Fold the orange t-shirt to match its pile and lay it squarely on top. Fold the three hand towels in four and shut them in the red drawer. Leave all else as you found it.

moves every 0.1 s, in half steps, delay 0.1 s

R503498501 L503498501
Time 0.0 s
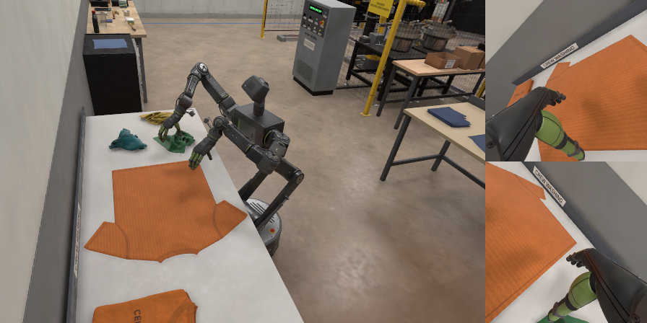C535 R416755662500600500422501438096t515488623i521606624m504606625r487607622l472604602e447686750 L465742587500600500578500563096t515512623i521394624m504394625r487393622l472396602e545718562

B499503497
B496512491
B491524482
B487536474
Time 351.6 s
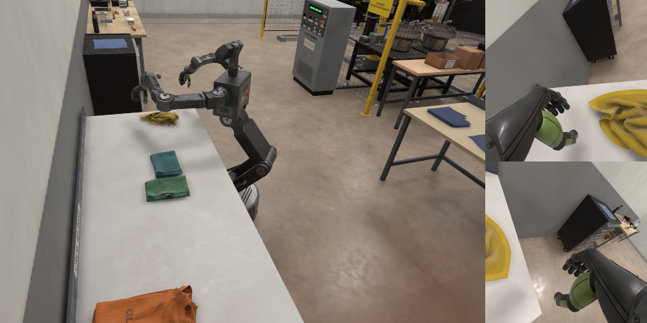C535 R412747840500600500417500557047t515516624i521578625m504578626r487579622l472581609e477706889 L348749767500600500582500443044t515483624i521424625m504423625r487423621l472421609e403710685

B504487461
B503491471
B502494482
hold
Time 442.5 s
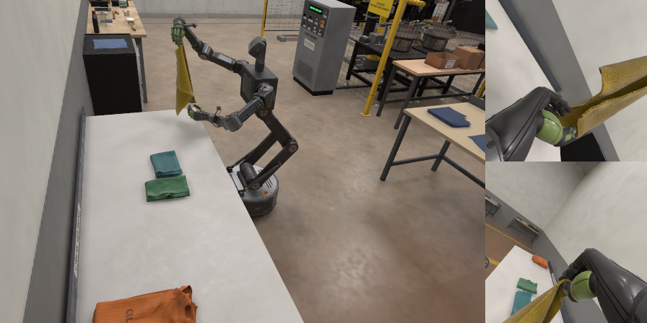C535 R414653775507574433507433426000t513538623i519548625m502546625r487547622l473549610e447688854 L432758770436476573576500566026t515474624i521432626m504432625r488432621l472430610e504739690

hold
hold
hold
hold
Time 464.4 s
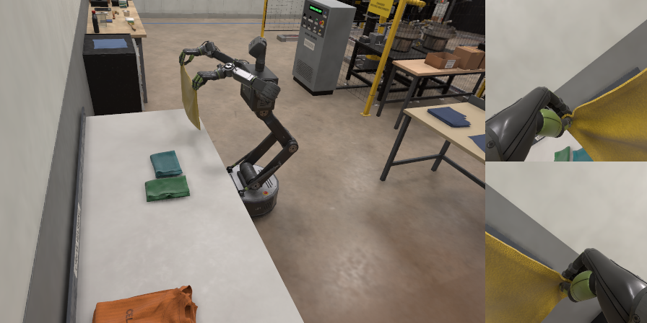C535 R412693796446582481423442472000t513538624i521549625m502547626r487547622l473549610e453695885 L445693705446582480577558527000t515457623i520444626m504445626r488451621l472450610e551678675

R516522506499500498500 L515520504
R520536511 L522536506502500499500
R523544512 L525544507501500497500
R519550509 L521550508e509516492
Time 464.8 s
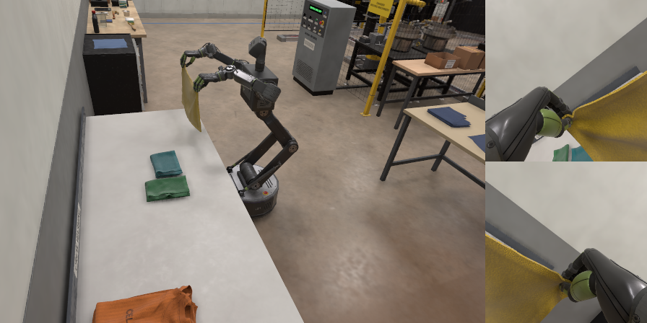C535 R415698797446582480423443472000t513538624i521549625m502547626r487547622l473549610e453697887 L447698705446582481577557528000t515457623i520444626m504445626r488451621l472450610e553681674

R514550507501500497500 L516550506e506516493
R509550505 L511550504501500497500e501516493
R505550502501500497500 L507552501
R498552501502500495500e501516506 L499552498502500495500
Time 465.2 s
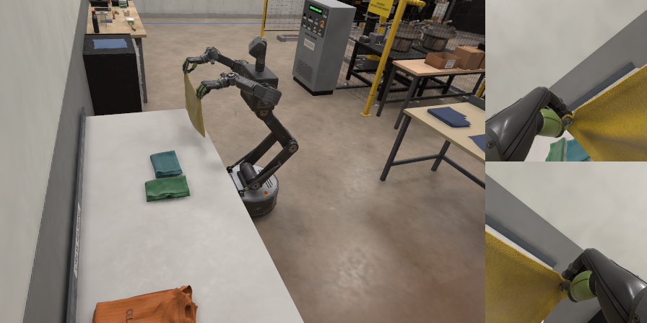C535 R418709798447583481422444472000t513538624i521549625m502547626r487547622l473549610e454702889 L451709706447583481578556528000t515457623i520444626m504445626r488451621l472450610e554685672

R493554499503500492500 L492554497501500493500
R488552497503500492500 L488552497501500493500
R483550496501500493500 L483548496503500492500e478522494
R478542494502502495500 L480540494503500492500
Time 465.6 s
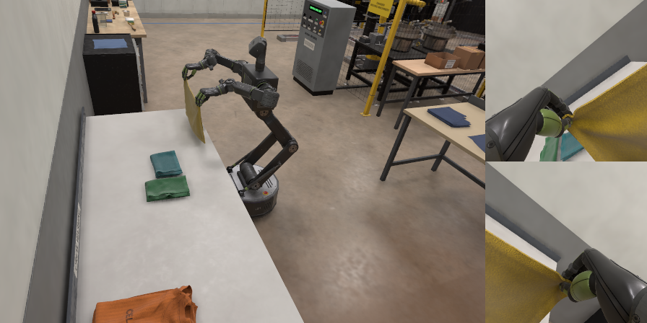C535 R416721798451586482420448471000t513538624i521549625m502547626r487547622l473549610e453706890 L449721706451585482580552529000t515457623i520444626m504445626r488451621l472450610e551688671

R475536493502500495500 L476536491502500495500
R469530490501500493500 L469530490502500495500
R462528488501500493500 L462530488501500493500
R456526484504500494500e489502479 L454526485501500493500
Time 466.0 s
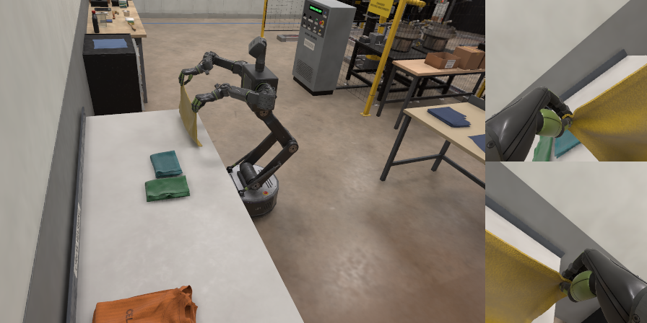C535 R410730796455588484417453471000t513538624i521549625m502547626r487547622l473549610e452711888 L444730704456588484583547530000t515457623i520444626m504445626r488451621l472450610e545690671

R452524484504500494500 L452524484502500495500
R452522484502500495500 L452522484502500495500
R452522486501500493500 L452522484502500495500e460494513
R452522486501500493500 L454520485502500495500e461492515
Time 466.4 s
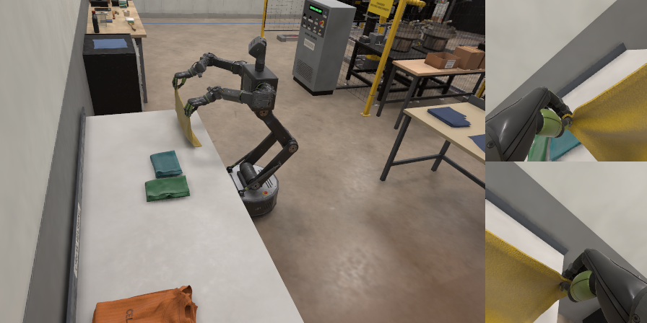C535 R400736792460591486415458469000t513538624i521549625m502547626r487547622l473549610e450712883 L433736700460591485585542530000t515457623i520444626m504445626r488451621l472450610e537690672

R452520486502500495500 L454518485502500495500
R454520485502500495500 L454520485502500495500
R456520484501500493500 L454520485502500495500
R454520485501500493500 L454518485501500493500
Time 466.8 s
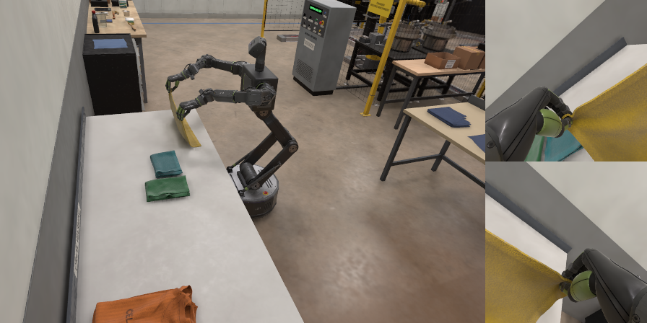C535 R390741788465593488413463468000t513538624i521549625m502547626r487547622l473549610e447713877 L423741696465593487587538531000t515457623i520444626m504445626r488451621l472450610e528689675

R454518485502500495500e487502466 L453516483501498493500
R455516487502500495500e488500464 L454516485502498495500
R454514485500500496500e489500461 L454516485502500495500e457522517
R452516486500500496500 L453516483502500495500e458524519
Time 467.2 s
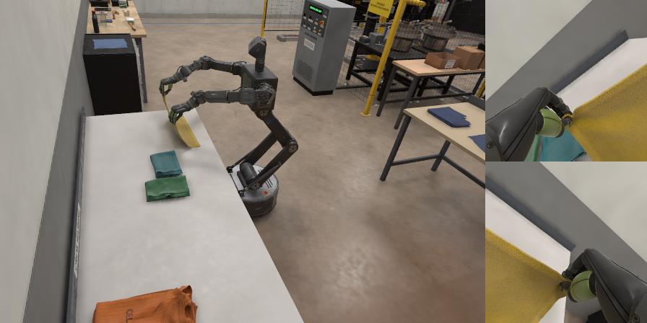C535 R379746785470595489411468468000t513538624i521549625m502547626r487547622l473549610e445714870 L412746693470595489589532532000t515457623i520444626m504445626r488451621l472450610e519690679

R452514486501500497500 L453516483
R454514485501500497500 L452512484500500500500
R456514484 L454512485499500498500
R464510487499500498500 L462508488501500497500
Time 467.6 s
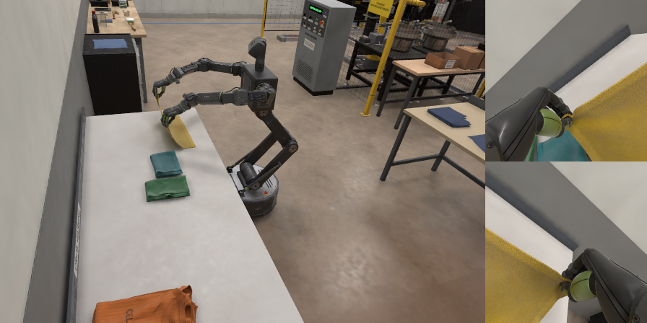C535 R369750781473596490410471467000t513538624i521549625m502547626r487547622l473549610e443715861 L402750689473596490590529532000t515457623i520444626m504445626r488451621l472450610e510694683

R475506493 L474504492
R488502499500502500500 L489500496
R498498501
R503496501501500502500
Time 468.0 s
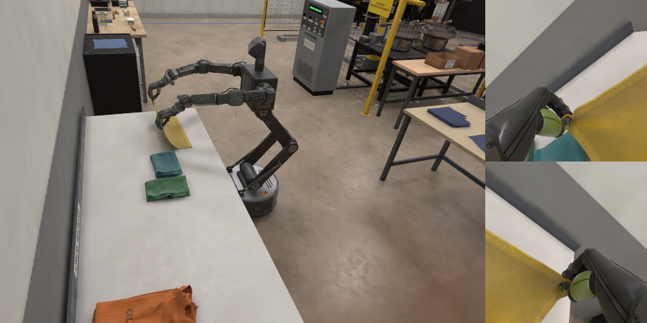C535 R363752779474596490410473467000t513538624i521549625m502547626r487547622l473549610e442716855 L396752686475596491591527532000t515457623i520444626m504445626r488451621l472450610e505697687

hold
hold
hold
hold
L503498501
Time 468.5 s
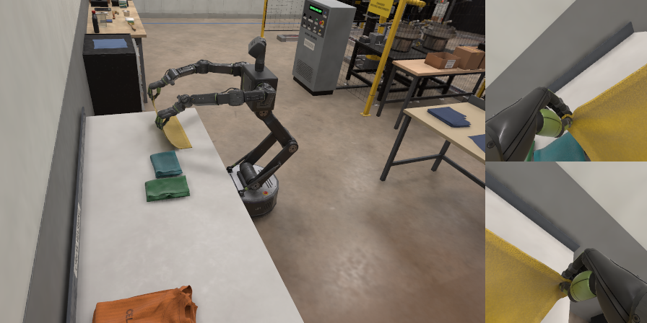C535 R362752779474596491410472468000t513538624i521549625m502547626r487547622l473549610e442716854 L396752686474596491591527532000t515457623i520444626m504445626r488451621l472450610e505697687

hold
hold
L503498501
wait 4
R503506503499500503500 L505506502499500503500
R503516503 L508516503497500503500
R505528502498500505500 L512528503498500505500e502510495
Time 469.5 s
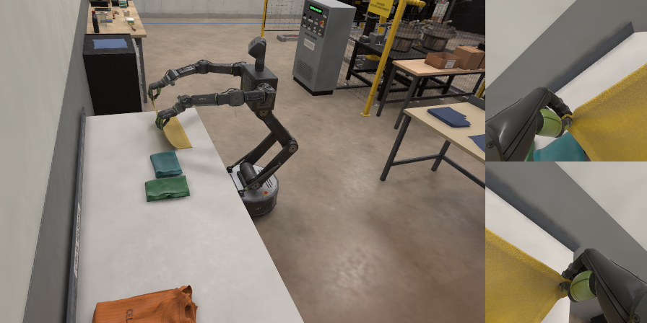C535 R362752779473596490410471468000t513538624i521549625m502547626r487547622l473549610e442716855 L396753686473596490590528532000t515457623i520444626m504445626r488451621l472450610e505697686

R505532502498500510500 L516534506497500508500
R506534504498500510500 L520534506498500510500
R509532505495500509500 L521532508498500510500
R511530506495500509500 L524532509498500510500
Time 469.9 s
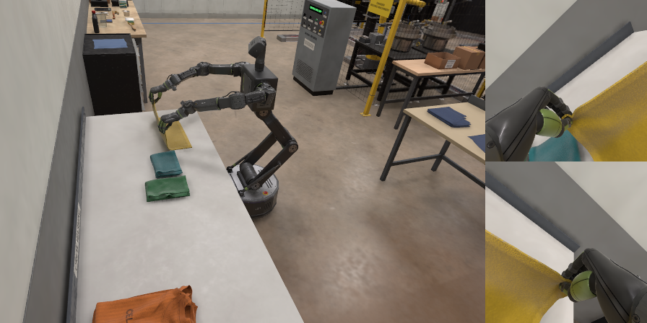C535 R363760779467594488412465468000t513538624i521549625m502547626r487547622l473549610e443721857 L399760687468594488588535532000t515457623i520444626m504445626r488451621l472450610e507700684

R513528505496500511500 L526530510495500509500
R518526507498500510500e505518515 L528526509495498509500
R524526509498498510500 L529524511498498510500
R527524512498498510500 L533524511498498510500
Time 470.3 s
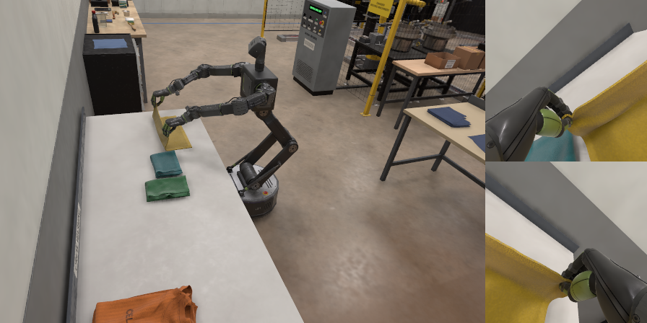C535 R366767780461591486415458469000t513538624i521549625m502547626r487547622l473549610e444726861 L404767689461591485585541531000t515457623i520444626m504445626r488451621l472450610e511707680

R532524512497498508500 L534522513498500510500e517522488
R532520512495500509500 L534522513497500508500
R532522512496500511500 L535522511495498509500
R531518510498498510500e513518520 L533518511497498508500
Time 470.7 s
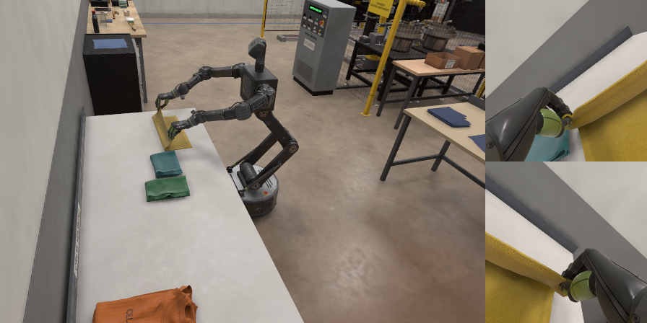C535 R371772782456588483417453469000t513538624i521549625m502547626r487547622l473549610e446732868 L410772691456588483583547531000t515457623i520444626m504445626r488451621l472450610e516712677

R531522510499498507500e513516519 L533520511497498508500
R531518510497498508500e513518519 L533518511497500508500
R533520511496500506500 L538522512499500507500
R532516512497500508500 L536516513497498508500
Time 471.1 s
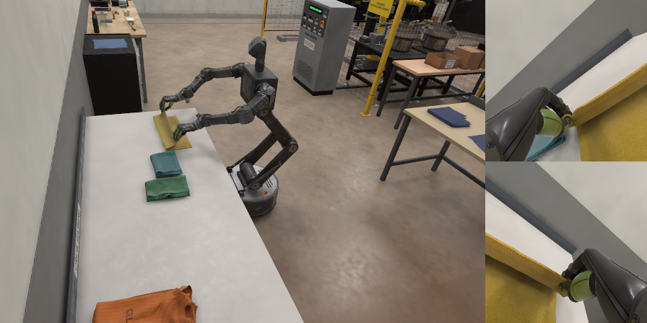C535 R378777784450584480421446469000t513538624i521549625m502547626r487547622l473549610e449737872 L417777694450584481579554530000t515456623i520444626m504445626r488451621l472450610e520717674

R533518511499498507500 L537518514496498506500
R532518512498498505500 L534516513498500505500
R532518512498498505500 L534518513499498507500
R533518511498498505500 L535518511498498505500
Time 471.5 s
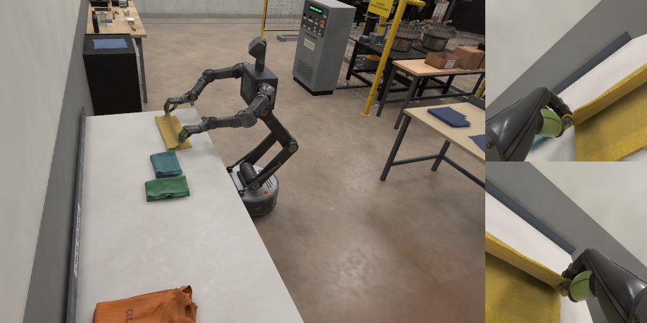C535 R385780787446581478424442470000t513538624i521549625m502547626r487547622l473549610e452741877 L425780697446581478576558530000t515456623i520444626m504445626r488451621l472450610e524721673

R532518512 L533518511499498503500
R531518510499498503500 L533518511499498503500
R531518510499498503500 L533518511499498503500
R526514510499500503500e509508511 L528514509499498503500e504508500
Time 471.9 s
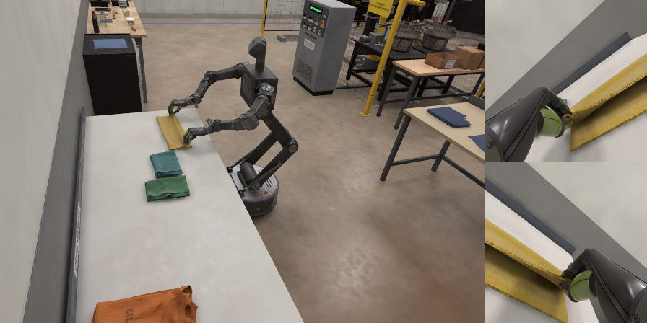C535 R392785789444580477426440470000t513538624i521549625m502547626r487547622l473549610e455745881 L432785699444580477574560530000t515456623i520444626m504445626r488451621l472450610e527725672

R518510507499500503500e505504507 L520510506
R511506504 L511504504
hold
hold
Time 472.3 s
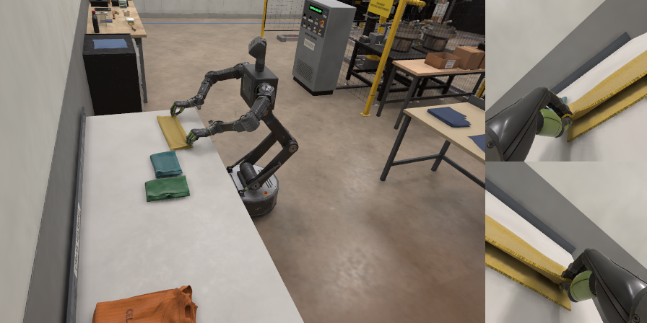C535 R395787790443579476427439470000t513538624i521549625m502547626r487547622l473549610e457747883 L435787700444579476573561531000t515456623i520444626m504445626r488451621l472450610e528727672

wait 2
R503498503 L505498502
R506498504 L508500503
R508498503 L510500502
R506500504 L512500501
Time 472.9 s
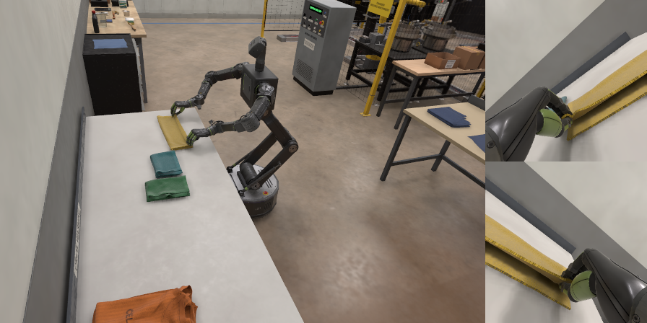C535 R395787790443579476427439470000t513538624i521549625m502547626r487547622l473549610e457747883 L436787701444579476573561531000t515456623i520444626m504445626r488451621l472450610e528727672

R507500506 L512500501
R507500506 L509500500498500501500
hold
R503498501
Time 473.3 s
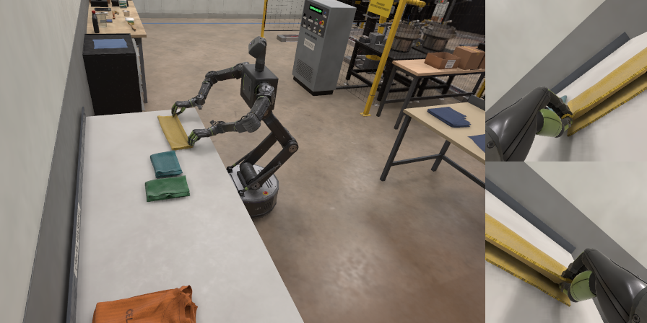C535 R397787791443579476427439470000t513538624i521549625m502547626r487547622l473549610e458747884 L438787701443579476573561530000t515456623i520444626m504445626r488451621l472450610e529727672

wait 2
L503496501
Rt504518493i499489495m502496497r500502500l499502500 Lt502485493i500513495m500505497r500499500l500499500
Rt502510497i500498498m502502498r500506500l499505500 Lt501495498i500507498m500502499r500495500l500495500
Rt502501500i500507501m501508500r501506499l500509500 L503498501t500504501i500501499m500499499r500492500l500493500
Rt502499500i500510501m501508499r500507500l500507500 Lt500506501i500499499m500498500r500493500
Rt502498501i500506499m501507500r500506500l500505500 Lt500507501l500495500
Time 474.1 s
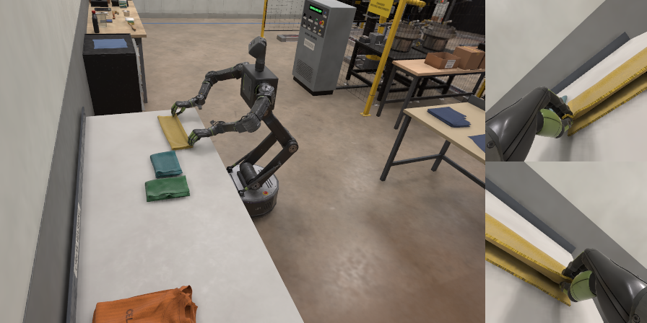C535 R397787791443579476427439470000t513538624i521551626m503550625r487550622l472552610e458747884 L438787701443579476573562530000t515458623i521444626m504445626r488449621l472447610e529727672

Rt501497501i500504499r500505500l500504500 Lt500507501i500498500m501497500r500497500l500496500
R503496501t500497500m500503500r500505500l500505500 L503496501i500497500m500497500r500497500l500496500
R505496502 L503496503t500502500r500497500
Rt500498500 Li500499500m500499500
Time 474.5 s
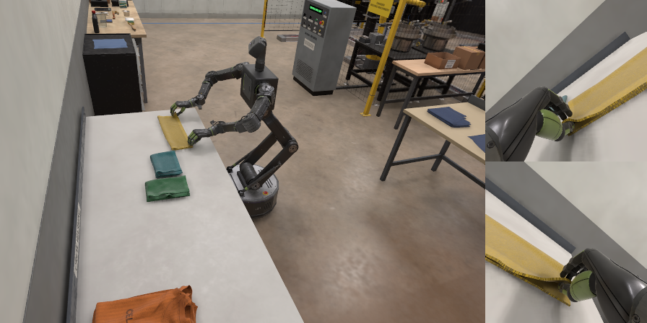C535 R397787791443579476427439470008t515536624i521559625m504559625r488558621l472560610e458747884 L438787701444579476573561530009t515466625i521442625m504441625r488442621l472440610e530727672

Rt500497500i500503500m500503500r500503500l500503500 Lt500501500i500498500m500498500r500497500l500497500
Lt500502500i500497500m500497500
L503498501
R503498501t500499500 Lm500499500
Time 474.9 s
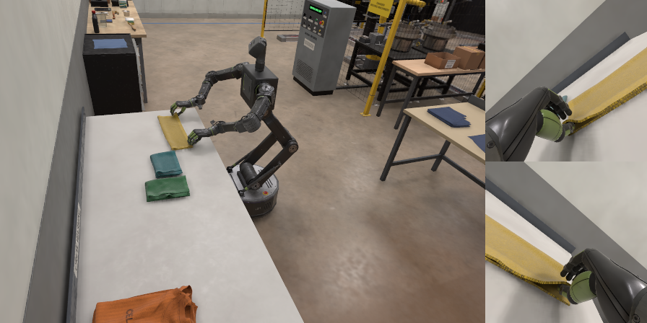C535 R397787791443579476427438470014t515533624i521562625m504561625r487562621l472564610e458747884 L438787701443579476573562530013t515467625i521439625m504439625r488438621l472436610e530727672

Rt500497500i500502500m500503500r500503500l500503500 Lt500502500i500498500m500498500r500498500l500498500
Ri500502500 L503496501t500503500i500498500m500497500r500497500l500497500
hold
R503496501 L503496501m500499500
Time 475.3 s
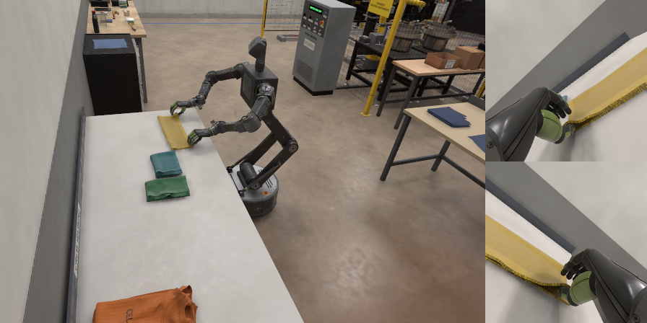C535 R397787791443579476427439470019t515530624i521564625m504564625r487565621l472567610e458747884 L438787701444579476573561530019t515470625i521436625m504436625r488436621l472434610e530727672

Rt500497500i500503500m500503500r500503500l500502500 Lt500502500i500498500m500498500r500498500l500498500
Lt500503500i500497500m500498500r500497500l500497500
R503498503l500502500 L503498503m500498500
hold
hold
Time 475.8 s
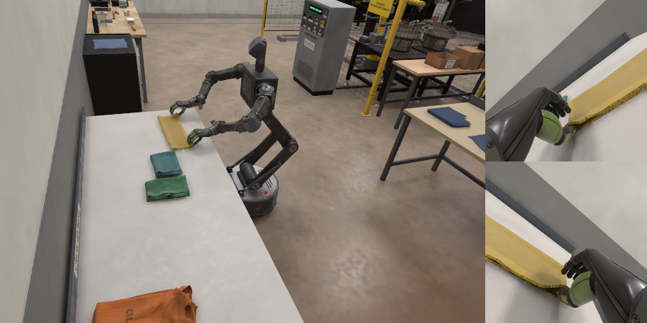C535 R397787791443579476427439470025t515527624i521567625m504567625r487568621l472569610e458747884 L439787701443579476573562530025t514473624i521433625m504433625r488432621l472431610e530727671

R507498501 L505498502
R513500505 L513500505
R522502510 L524502509
R532502512t500499500i500501500m500501500r500501500l500501500 L532502512t501501500i500499500m500499500r500499500l500499500
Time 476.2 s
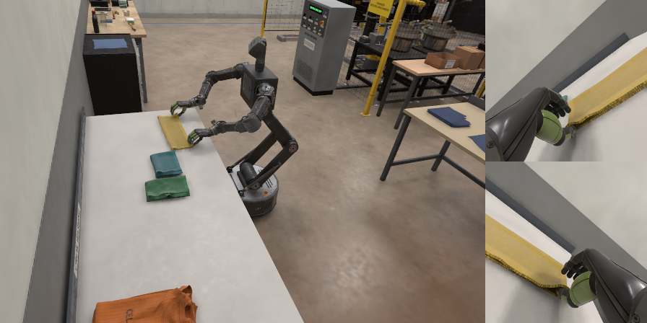C535 R398787792443579476427439470025t515527624i521567625m504567625r487568621l472570610e459747885 L439787702443579476573562530026t514474624i521433625m504433625r488432621l472430610e531728671

R537500514 L535500515e509498496
R538500516t500498500i500502500m500502500r500502500l500502500 L540498515t500502500i500498500m500498500r500498500l500498500
R535498515e510496518 L537498514
R532496514t500497500i500502500m500502500r500502500l500502500e507494516 L534498513t500502500i500498500m500498500r500498500l500498500
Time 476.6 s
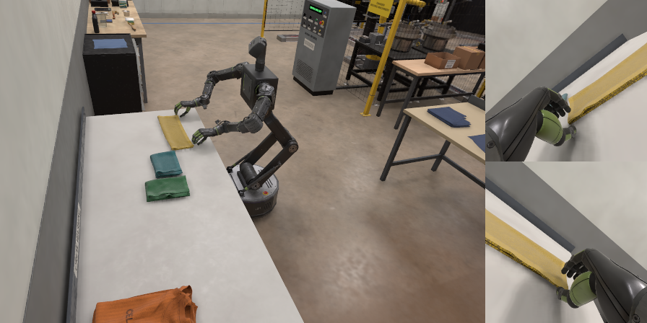C535 R406788795443579476427438470027t515526624i521568625m504569625r487569622l472571610e461748889 L447788705443579476573562530028t515475624i521432625m504432625r488431621l472429610e533728671

R526492510 L525492511
R518490507t500497500i500502500m500502500r500502500l500502500 L517488508t500502500i500498500m500498500r500498500l500498500
R512482503 L511482504
R510476502t500498500i500502500m500502500r500502500l500502500 L511476504t500502500i500498500m500498500r500498500l500498500
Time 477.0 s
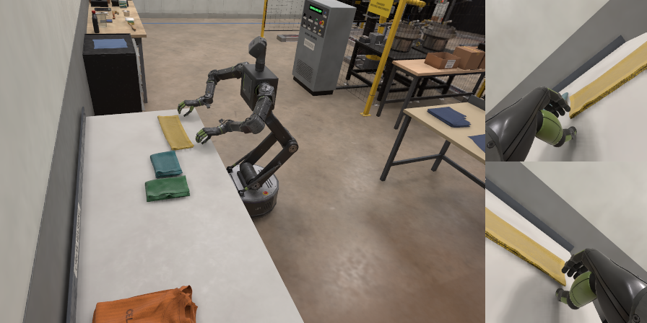C535 R411786797443579476427438470032t515523624i521570625m504571625r487571622l472573610e463747892 L452786707443579476573562530032t515477624i521430625m504430625r487429621l472427610e536728670

R508466503 L508466503t500502500
R508460503t500498500i500502500m500502500r500502500l500503500 L508460503t500502500i500498500m500498500r500498500l500498500
R506454504 L506454504t500502500
R503450503t500498500i500502500m500502500r500502500 L505450502t500502500i500498500m500498500l500498500e511476495
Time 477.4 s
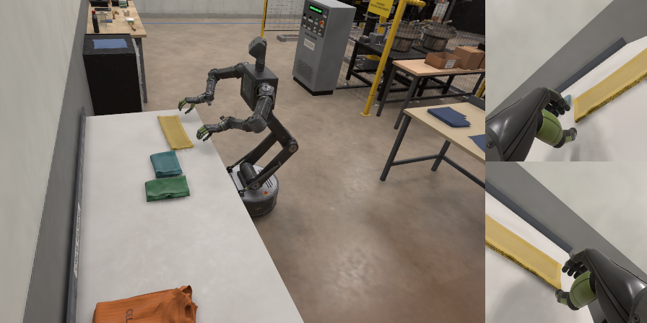C535 R413780798443579476427439470036t515521624i521572625m504573625r487573622l472575610e462745893 L454780708443579476573562530036t515479624i521428625m504428625r487427622l472425610e539726669

R503454501m500501500r500501500 L503454501r500499500e508474494
R503462501 L501462502
R503476501 L503478501
L503488501
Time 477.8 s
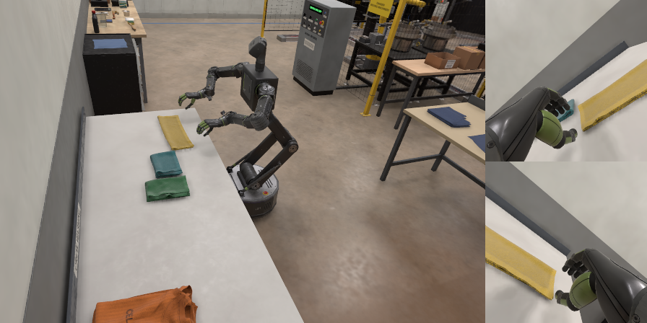C535 R413771798443579476427438470040t514519624i521574625m504574625r487575622l472577610e461741894 L454771708444579476573561530040t515480624i521426625m504426625r487425622l472423610e541721668

hold
hold
hold
B504496501
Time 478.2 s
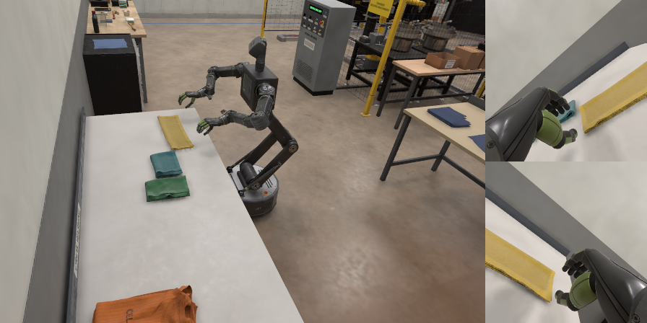C535 R413770798443579476427439470040t514519624i521574625m504574625r487575622l472577610e461741894 L454770708444579476573561530040t515480624i521426625m504426625r487425622l472423610e541721668

B514487502
R497500503 B526477505
B536469506
L487502506 B540466507
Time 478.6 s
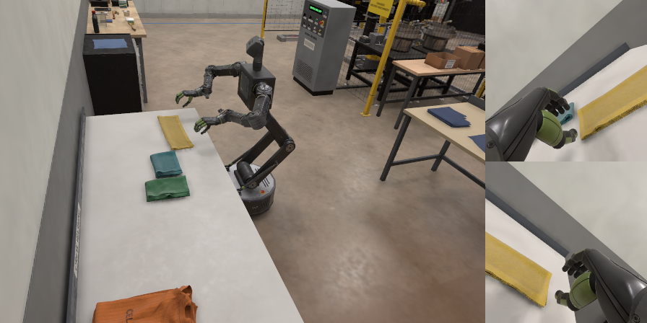C535 R405769800443579476428438469040t514519624i521574625m504574625r487575622l472577610e454740897 L447769711443579475572562531040t515481624i521426625m504426625r487425622l472423610e535721671

B539467506
B532472506
B522481504
hold
